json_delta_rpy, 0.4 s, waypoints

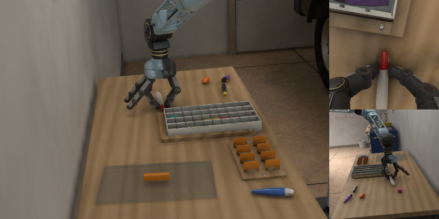R 590 -383 24, 3 -1 -100, 96 -29 3, 15, tips 0 -21 176, 30 121 160, 0 17 178, -30 125 157. Camera 1319 1208 723, -39 -84 -38, -89 45 -7

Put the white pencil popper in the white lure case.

{"arm": {"position": {"x": 1.7, "y": -0.2, "z": 1.7}, "rotation": {"roll": 0.0, "pitch": -0.1, "yaw": 0.0}, "grip": 0.00, "thumb": {"thumb_x": 0.0, "thumb_y": 13.7, "thumb_z": -6.1}, "index": {"index_x": 0.0, "index_y": -6.2, "index_z": 5.2}, "middle": {"middle_x": 0.0, "middle_y": -21.7, "middle_z": -10.2}, "ring": {"ring_x": 0.0, "ring_y": -7.0, "ring_z": 6.0}}}
